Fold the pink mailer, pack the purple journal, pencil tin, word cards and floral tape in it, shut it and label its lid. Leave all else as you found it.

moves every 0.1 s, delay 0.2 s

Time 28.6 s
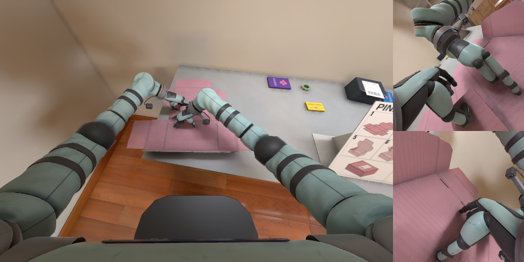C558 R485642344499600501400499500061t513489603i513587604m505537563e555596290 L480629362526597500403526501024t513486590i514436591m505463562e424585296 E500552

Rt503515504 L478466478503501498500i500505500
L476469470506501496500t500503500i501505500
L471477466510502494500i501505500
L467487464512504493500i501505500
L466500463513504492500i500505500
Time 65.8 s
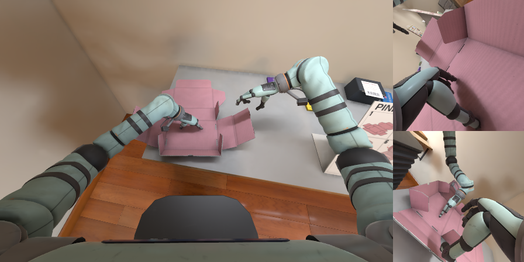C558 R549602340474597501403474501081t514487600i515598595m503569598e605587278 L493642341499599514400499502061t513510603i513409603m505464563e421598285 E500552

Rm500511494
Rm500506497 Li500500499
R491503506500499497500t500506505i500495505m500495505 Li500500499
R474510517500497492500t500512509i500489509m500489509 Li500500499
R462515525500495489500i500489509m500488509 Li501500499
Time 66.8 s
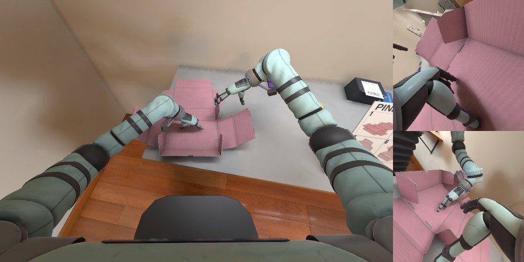C558 R531613353495600499400495492081t513482599i518592603m503592604e584583295 L493642341499599514400499502061t513510603i513409603m505464563e421598285 E500552

R496527503t500507504i500490500m500488500
R500526501t500507503i500489500m500488500
R500519500t500510502i500488500m500488500
R500509500t500512501i500488500m500488500
R500502500500500499500t500510500i500488500m500488500
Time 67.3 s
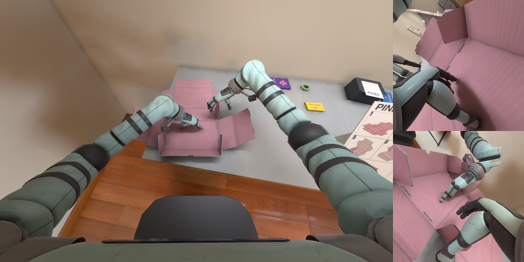C558 R526628356500600500401500490071t513490603i518573605m503573605e577587295 L493642341499599514400499502061t513510603i513409603m505464563e421598285 E500552

Rt500511500i500488500m500488500
Rt500506500i500495500m500495500
Rt500506500i500495500m500495500
Rt500505500i500495500m500495500
Rt500506500
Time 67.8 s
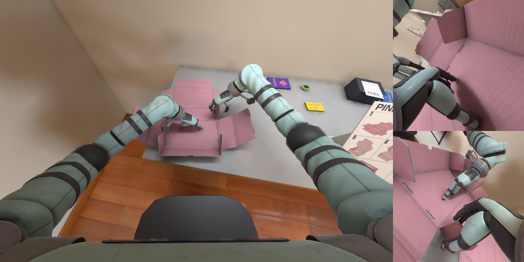C558 R526629356500600500401500490040t513505604i518558605m504558605e577587295 L493642341499599514400499502061t513510603i513409603m505464563e421598285 E500552

Rt500506500i500494500m500495500
Rt500506500i500494500m500495500
Rt500506500i500494500m500495500
Rt500506500i500494500m500495500
Rt500506500i500494500m500495500
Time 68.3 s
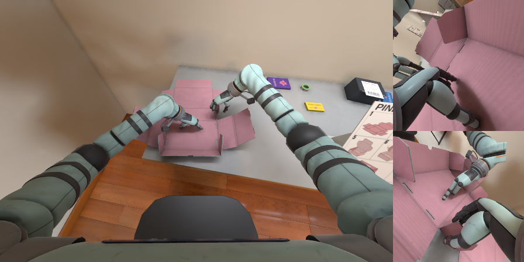C558 R526629356500600500401500490025t513513604i518550606m504551605e577587295 L493642341499599514400499502061t513510603i513409603m505464563e421598285 E500552

Rt500506500i500494500m500495500
Rt500506500m500495500
Rt500506500
Rt500506500
Rt500506500
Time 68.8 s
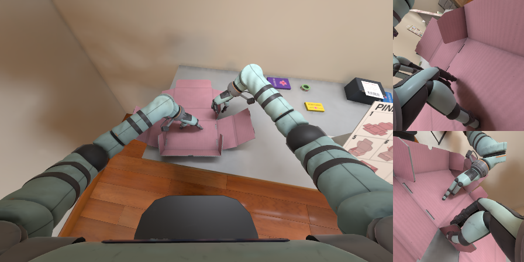C558 R526629356500600500401500490009t513522604i518543606m504543606e577587295 L493642341499599514400499502061t513510603i513409603m505464563e421598285 E500552

Rt500506500 Li501501500
Rt500506500 Li501501500
Rt500505499i500496499m500498499 Li501501500
Rt501514495i499489495m500495497 Li501501500
Rt502522490i498482491m501492495 Li501501500
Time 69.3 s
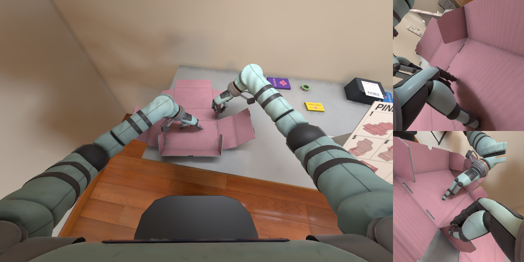C558 R526629356500600500401500490001t513529605i518543606m504542605e577587295 L493642341499599514400499502061t513510603i513409603m505464563e421598285 E500552

Rt503525488i497482490m501492495
Rt503525488i497482490m500492496 Li501501499
hold
Ri498483491
hold
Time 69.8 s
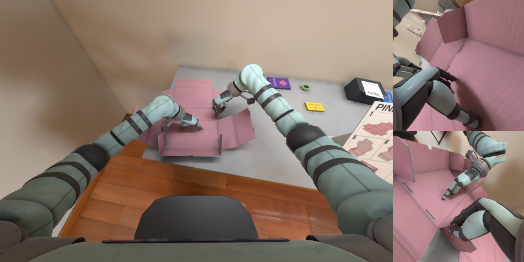C558 R526629356500600500401500490000t514530604i517540605m506540604e577587295 L493642341499599514400499502061t513510603i513409603m505464563e421598285 E500552

hold
R499499495501502500500 Li500500499
R498498490502505500500 Li500500499
R498499488502506500500 Li500500499
R497500487502507500500e509514486 Li500500499
R496501486502507500500 Li500501499
R496503484502507501500
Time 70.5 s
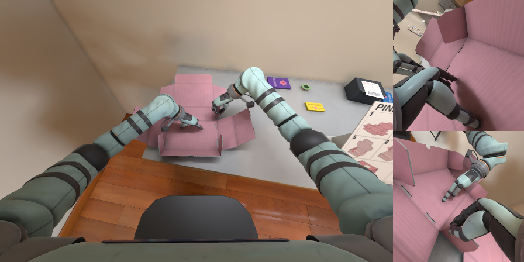C558 R525629352500600504400500497000t512530604i517540605m506540604e581592290 L493642341499599514400499502061t513510603i513409603m505464563e421598285 E500552

R495506483503508501500
R495508483503509501500t506526488m498492496
R495512483503509501500 Li500500499
R494514485503509501500 Li500500499
R494516487503510501500t509526488m500492496
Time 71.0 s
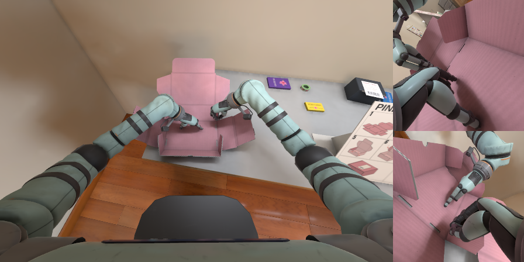C558 R523631345500599511401499512000t510530604i517539604m505540604e586600280 L493642341499599514400499502061t513510603i513409603m505464563e421598285 E500552

R495518489503510502500 Li499501499
R496519492502509502500m502493497
R497519495502507502500
R498518498501504501500
R499515499t508524488m500490494 Li500500499
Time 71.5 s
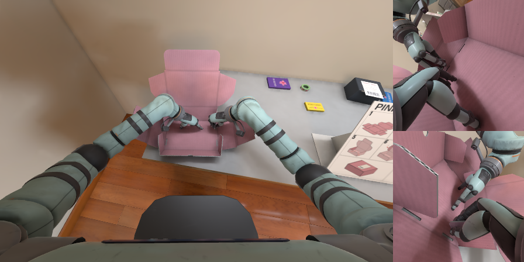C558 R520639340500598518405495530000t511531604i517540605m504541605e586608271 L493642341499599514400499502061t512510603i513409603m505464563e421598286 E500552

R499510500499501500500 Li500500499
Rt504524489m499491495 Li500500499
Lt505489502i500500499
Li500500499
L499507501i500500499
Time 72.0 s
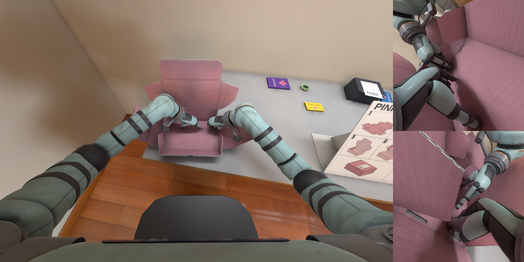C558 R520641340500598519405494531000t511530604i517539604m506540605e585609270 L493642341499599514400499502061t512509603i513409603m505464563e421598286 E500552

L499493501i500500499
L499476501i501500499
L497463500t502497501i501499500
L493461498t497508499i500499500
L486464495t497510499
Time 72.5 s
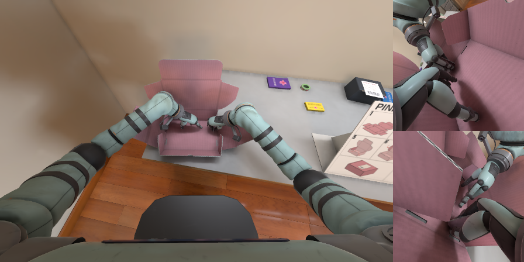C558 R519641339500598518405494531000t511530604i517539604m507540605e585608269 L493636341501599514400501502049t516500605i513412604m505464563e418595287 E500552

L478468492t497508498e477490497
L472471491
L468473490t499502499
L466473489
L469475489
